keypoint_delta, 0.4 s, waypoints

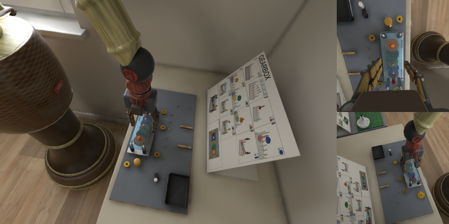R -61 524 306, -1 100 0, -99 -1 16, 71. Base. Camera 606, 5 82 57, 100 -6 0

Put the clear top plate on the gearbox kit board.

R499501500481499503521500496 B500500500
